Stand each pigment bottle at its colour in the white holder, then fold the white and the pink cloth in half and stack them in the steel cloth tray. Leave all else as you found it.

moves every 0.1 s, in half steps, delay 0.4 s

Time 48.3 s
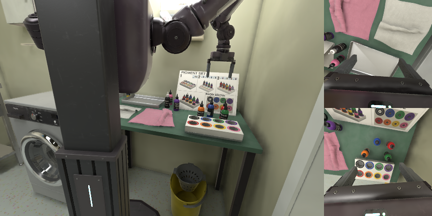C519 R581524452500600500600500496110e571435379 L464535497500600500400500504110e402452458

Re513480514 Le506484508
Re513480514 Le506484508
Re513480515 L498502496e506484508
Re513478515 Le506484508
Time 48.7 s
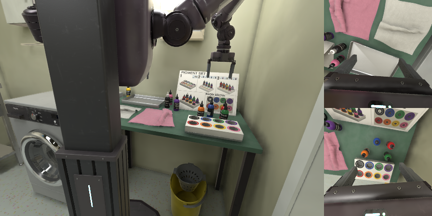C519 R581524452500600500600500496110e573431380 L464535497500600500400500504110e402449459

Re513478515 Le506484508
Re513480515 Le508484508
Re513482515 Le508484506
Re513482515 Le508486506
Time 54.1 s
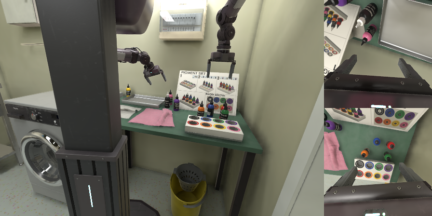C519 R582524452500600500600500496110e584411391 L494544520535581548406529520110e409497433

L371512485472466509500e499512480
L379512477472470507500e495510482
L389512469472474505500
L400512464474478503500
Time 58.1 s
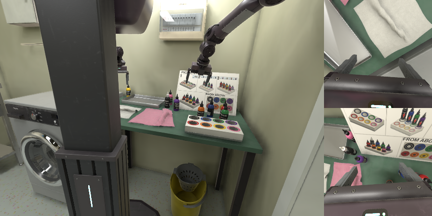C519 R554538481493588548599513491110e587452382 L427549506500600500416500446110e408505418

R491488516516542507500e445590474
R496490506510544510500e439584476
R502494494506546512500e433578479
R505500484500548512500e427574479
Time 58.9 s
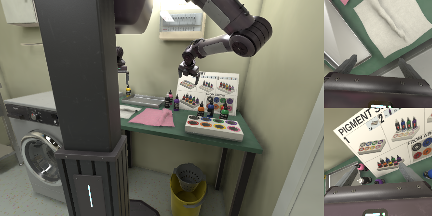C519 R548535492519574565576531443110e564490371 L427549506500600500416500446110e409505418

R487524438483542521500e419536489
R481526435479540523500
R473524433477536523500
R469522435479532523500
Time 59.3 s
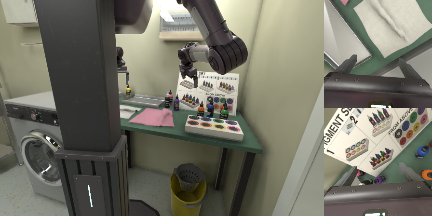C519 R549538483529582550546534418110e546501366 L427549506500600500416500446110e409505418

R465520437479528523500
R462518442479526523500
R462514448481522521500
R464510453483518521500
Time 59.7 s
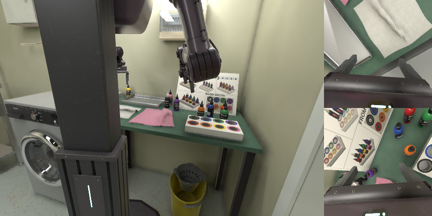C519 R544544469525593528515525404110e528507364 L427549506500600500416500446110e409505418

R466506459487516519500e462500502
R471504467489514514500
R475504473490510510500
R483502481492506508500
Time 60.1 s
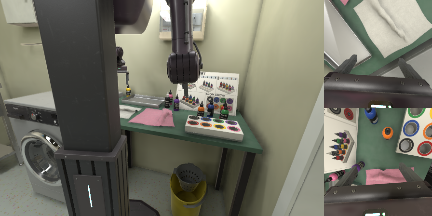C519 R536548457512599510494511401110e514508363 L427549506500600500416500446110e409505418

R490500488496504506500
R496498494
R498498496
hold
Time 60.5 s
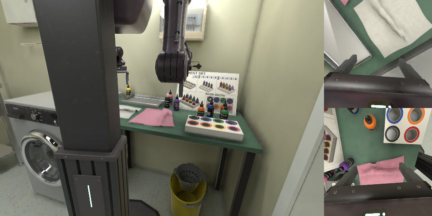C519 R530549451502600501484501401110e510508362 L427549506500600500416500446110e409505418

hold
hold
hold
hold
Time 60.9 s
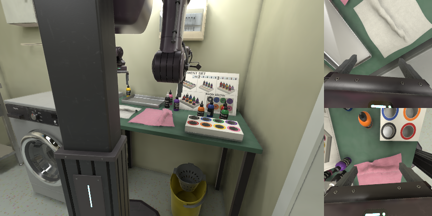C519 R529549450500600500482500402110e509507362 L427549506500600500416500446110e409505418

R498498498
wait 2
R518500495500506500460
R540500492500514500460
R564502489500522500460
R586502489500530500460
R600502488500534500463
R602504486500536500500
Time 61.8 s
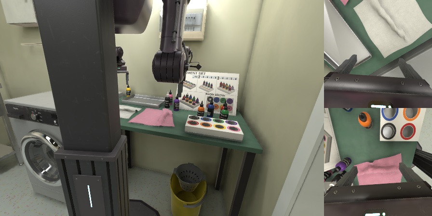C519 R532549449500600500479500402110e508508363 L427549506500600500416500446110e409505418

R604504486500536498500
R604502486500536498500
R604502486500536498500
R604502486500536498500
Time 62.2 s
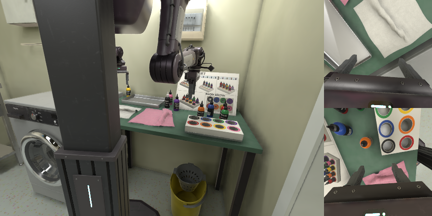C519 R551550447499600500457500409069e507509371 L427549506500600500416500446110e409505418

R600502486500534498500
R592502488500532498500
R574500491500526498500
R550498492500518498500
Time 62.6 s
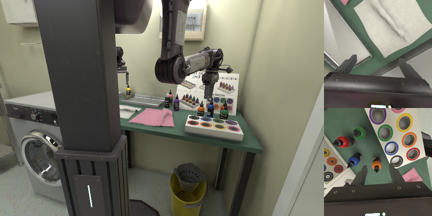C519 R574551444499600500434499425056e514511381 L427549506500600500416500446110e409505418

R522498493
hold
hold
R498498498500500500500
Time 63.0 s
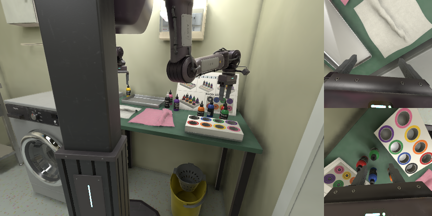C519 R593552442500600500419499441056e523510387 L428549506500600500416500446110e409505418

hold
R498500498 L498498498
R498514498
R498530498
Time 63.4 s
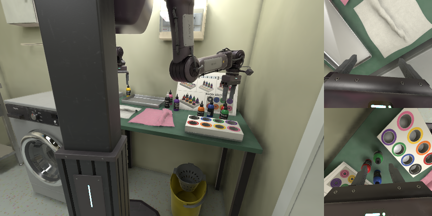C519 R594552442500600500418500442056e524510387 L427549506500600500416500446110e408505418

R498552500502502500500
R500568500
R498568498
R498558498
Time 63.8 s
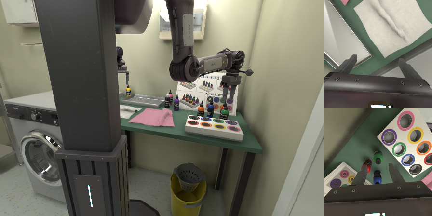C519 R594554442500600500418500442056e523510388 L427549506500600500416500446110e408505418

R498544498
R498530498
R498514498
hold
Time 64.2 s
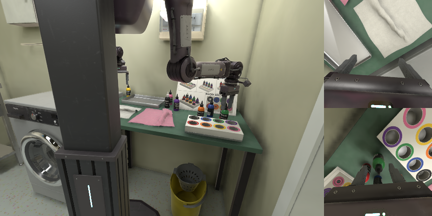C519 R594569442499600500418500443056e521510391 L427549506500600500416500446110e408505418

R498498498
R498498498500500500478
hold
hold
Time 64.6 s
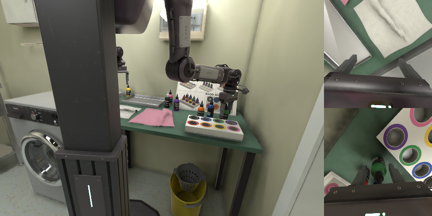C519 R595575442500600500418500443056e520510392 L427549506500600500416500446110e408505418

hold
R498498498
hold
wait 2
R498482498500500500496
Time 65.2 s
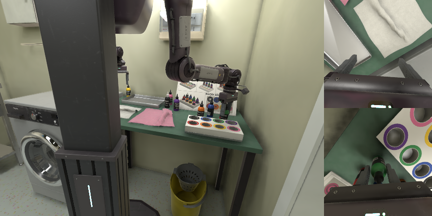C519 R595574442500600500418500443037e520510392 L427549506500600500416500446110e408505418

R498466498
R498448498
R496442496
R494452492
R487468485
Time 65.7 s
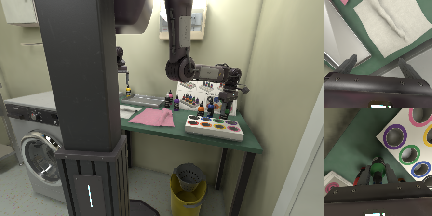C519 R595571442500600500418500443037e520510391 L427549506500600500416500446110e408505418

R475484471
R462494456
R450498444
R445498438
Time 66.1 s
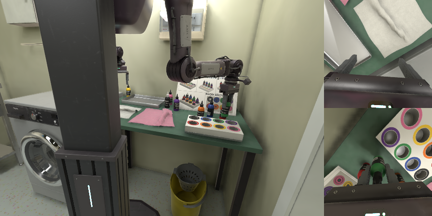C519 R593562441500600500418500443037e520511388 L427549506500600500416500446110e408505418

R456498450
R471498467
R485498485
hold
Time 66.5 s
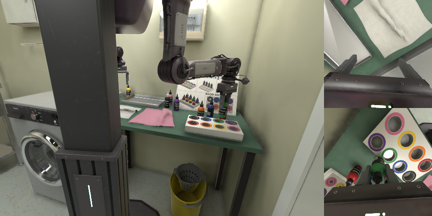C519 R584561430500600501418500443037e509511379 L427549506500600500416500446110e408505418

R500498498
hold
R498500498
R496508498
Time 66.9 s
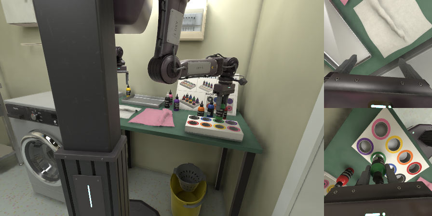C519 R580561425500600500418500443037e505510376 L427549506500600500416500446110e408505418

R494520498
R496528498
R498530498
R500530498
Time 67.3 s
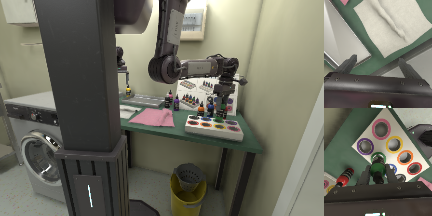C519 R580562425500600500418500443037e505510376 L427549506500600500416500446110e408505418

R500530496500500500512
R498518498
hold
hold
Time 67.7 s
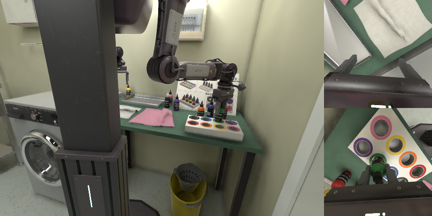C519 R580569425499600500418500443037e504510378 L427549506500600500416500446110e408505418

hold
hold
hold
hold
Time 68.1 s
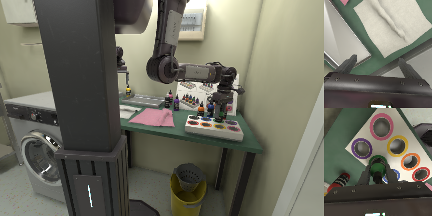C519 R580571425500600500418500443045e503510379 L427549506500600500416500446110e408505418

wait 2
R498480498
R498456498
R500430498e507500484
R498416500e511500486
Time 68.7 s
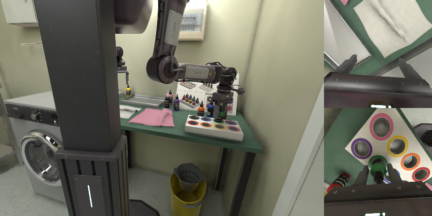C519 R580571425499600500418500443049e503510379 L427549506500600500416500446110e408505418

R490430506
R485454515500498500507
R483476521500492498500
R479488527500484496500
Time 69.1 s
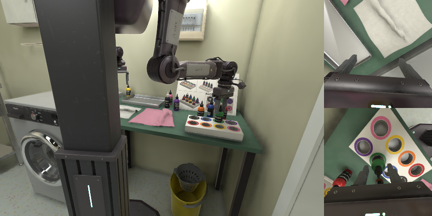C519 R580560425500600500418500443049e505510375 L427549506500600500416500446110e408505418

R466496543498478494500
R452500560498474492500
R443502570498470492500
R437500579500466492500
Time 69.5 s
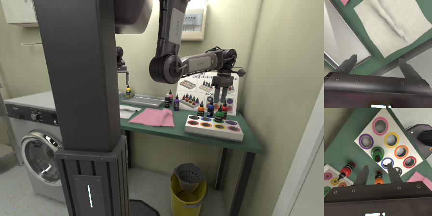C519 R577552429501600500420501440049e507510373 L427549506500600500416500446110e409505418

R437500581500466492500
R437500581500466490500
R437500583500466490500
R437500583498468492500
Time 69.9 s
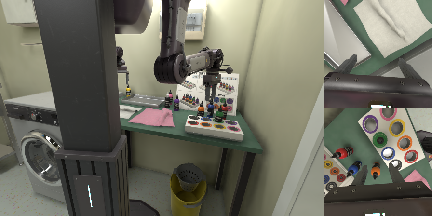C519 R566552443507600499435503424056e514510370 L427549506500600500416500446110e408505418

R437498583498468492500
R437498583500466492500
R437500583500466492500
R437498583500466492500
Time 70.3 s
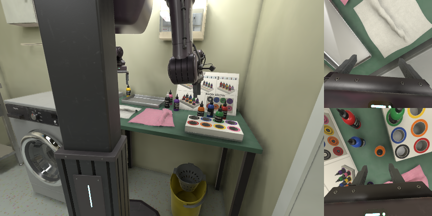C519 R552552462514599500457506410056e525510376 L427549506500600500416500446110e408505418

R439498579500466492500
R445498572498468492500
R460498556498476494500
R474498543500480496500
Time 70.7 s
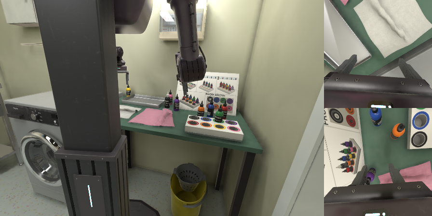C519 R539553480521598502481506402056e530509390 L427549506500600500416500446110e408505418

R478498551500478496500
R479498565500476494500
R479500577500472492500
R481500581500466492500
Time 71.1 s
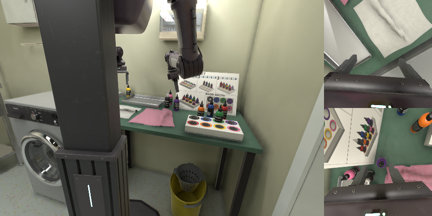C519 R529553495526597505503505400056e530507403 L427549506500600500416500446110e408505418

R483498581500466492500
R485498575498468492500
R488498559500474494500
R492496538500482496500
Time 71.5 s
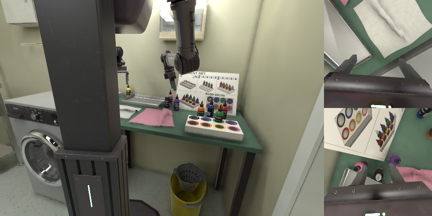C519 R525553510529595510523503403056e528502418 L427549506500600500416500446110e408505418

R497496518
hold
hold
hold
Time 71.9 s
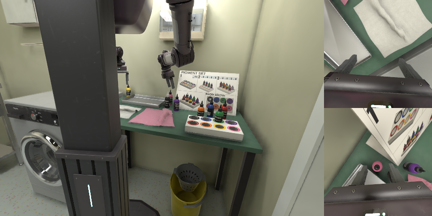C519 R522554525532594515544500410056e525495429 L427549506500600500416500446110e408505417

hold
hold
R500510492502506500500
R499524486502514500500
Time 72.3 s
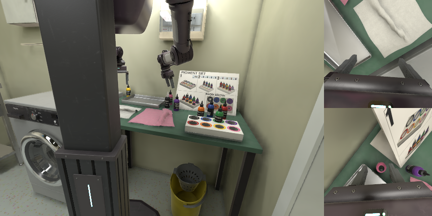C519 R522553527532594515545499411056e525495430 L427549506500600500416500446110e408505417

R501534484500516500500
R499540486500516500500
R500554490
R500564494
R500558496
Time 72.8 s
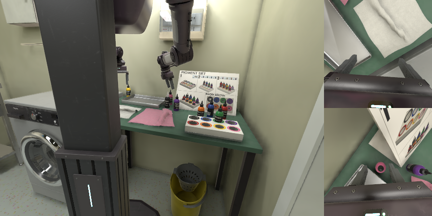C519 R522557525533593514539500408056e524495430 L427549506500600500416500446110e408505417

R498542498
R500520498
hold
hold
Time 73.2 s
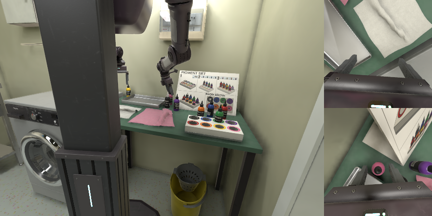C519 R522570524534593512534500406056e521494432 L427549506500600500416500446110e408505417

R500496496500500502478
hold
hold
hold
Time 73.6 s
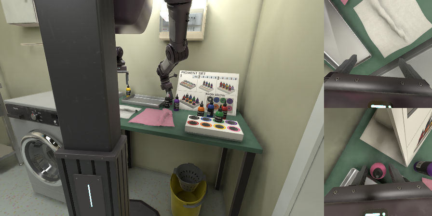C519 R522574524533593512534500406056e520493433 L427549506500600500416500446110e408505417

R498498496
hold
hold
R500498496500500500496
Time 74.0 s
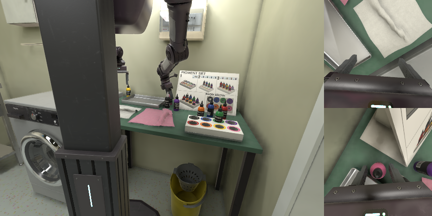C519 R522574524533594512534500406050e520493432 L427549506500600500416500446110e408505417

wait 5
R500498494e502494508
Re502494508
hold
hold
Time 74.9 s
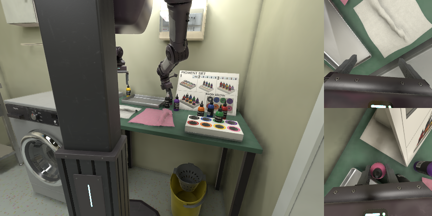C519 R522574524533594512534500406036e520494432 L427549506500600500416500446110e408505417

R500478496
R500454494
R505430482
R513416465
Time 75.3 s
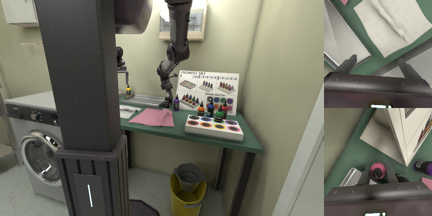C519 R522574524533594512534501406036e521494432 L427549506500600500416500446110e408505417

R520414447
R525420435
R527426429
R529432425
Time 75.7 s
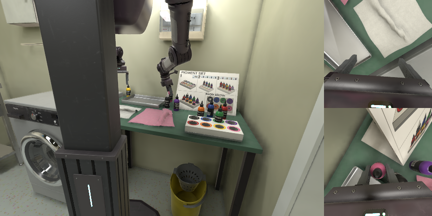C519 R522563521533594512534500406036e526498425 L427549506500600500416500446110e408505417

R531448417
R534462409
R536476404
R538484402e510510414
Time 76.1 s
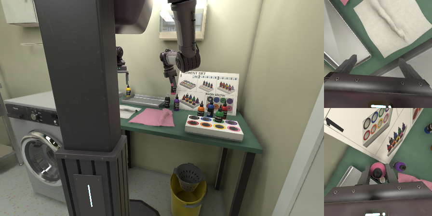C519 R528546508532594513534501406036e533504411 L427549506500600500416500446110e409505418

R536488404e504506412
R534488409e503502416
R527490429500502498500e499498434
R516492451e498496458
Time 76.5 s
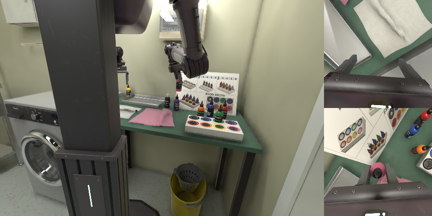C519 R536539488532594513534501406036e536507391 L427549506500600500416500446110e409505418

R507496476e499498482
Re500500498
hold
hold
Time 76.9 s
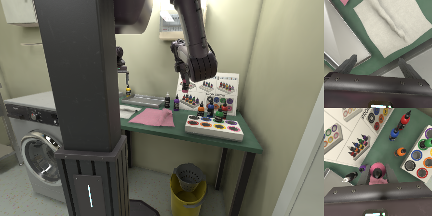C519 R543537471533593513534501406036e536507376 L427549506500600500416500446110e409505418

R498498496
hold
B500500497
B501500489
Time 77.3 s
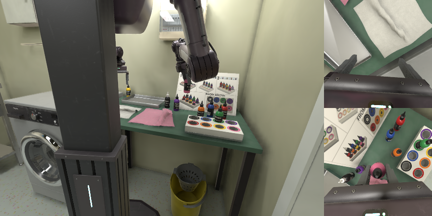C519 R543537469533594512534500406036e536507375 L427549506500600500416500446110e408505418

B502500476
B503499463
B504498452
B505498443
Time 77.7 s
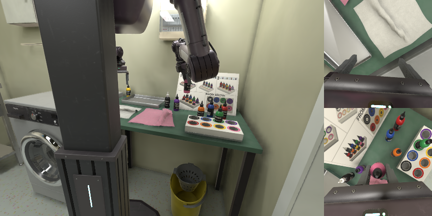C519 R544537468533593512533500406036e536507374 L428549506500600500416500446110e409505418

B506498435
B506498429
B506498426
B506498425
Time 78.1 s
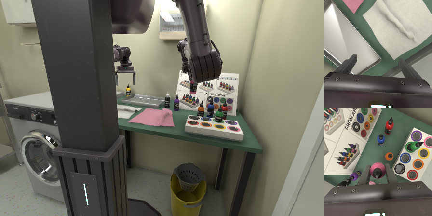C519 R556537459535593508521500402036e537507364 L445549510500600500410500457110e417505426

B506498426
B506498430
B505498436
B504498443
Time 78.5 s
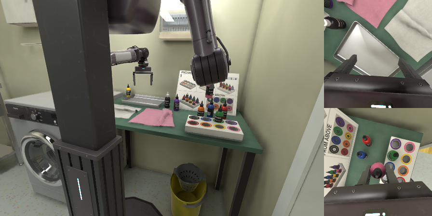C519 R574537437535594500499500400036e535507349 L478549512500600500403500478110e432505436

B504498453
B503499464
B502500476
B501500488
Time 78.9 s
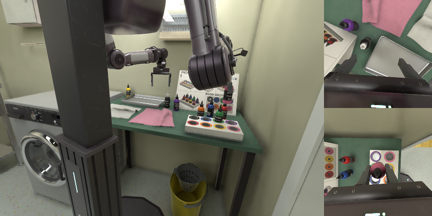C519 R587537414535594493479500402036e530507336 L508549506500600500400500498110e447505442

hold
hold
hold
hold
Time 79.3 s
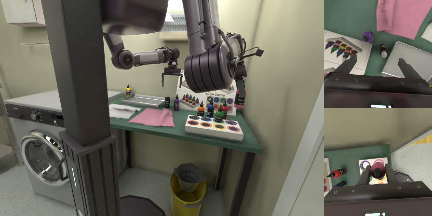C519 R591537402534594489469500405036e528507331 L522549502500600500400500508110e453505443

R497512500
R497528503
R497550503
R498566504
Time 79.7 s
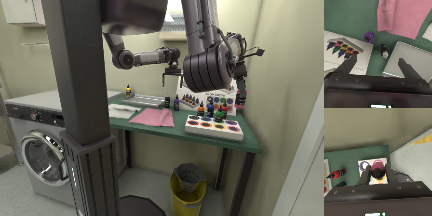C519 R591537402534593489469500405036e528507331 L521549502500600500400500508110e453505443

R497572505
R497570505
R497554503
R497534503
